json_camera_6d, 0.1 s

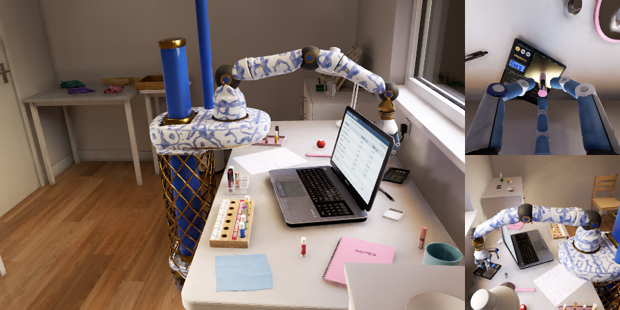R 608 -6 1575, 5 93 37, 61 -32 73, 30, tips 0 -23 146, 20 11 147, -20 12 147. Base. Camera 695, -5 -93 -37
{"arm": {"position": [0.608, -0.006, 1.575], "rotation": [-0.791, -0.183, 0.583, 0.609, -0.321, 0.725], "gripper": 0.030, "thumb": [0.000, -0.023, 0.146], "index": [0.020, 0.011, 0.147], "middle": [-0.020, 0.012, 0.147]}, "base": [0.000, 0.000, 0.000]}

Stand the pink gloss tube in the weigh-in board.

{"arm": {"position": [0.608, -0.006, 1.575], "rotation": [-0.791, -0.182, 0.584, 0.609, -0.321, 0.725], "gripper": 0.031, "thumb": [0.000, -0.023, 0.147], "index": [0.021, 0.012, 0.146], "middle": [-0.020, 0.012, 0.146]}, "base": [0.000, 0.000, 0.000]}
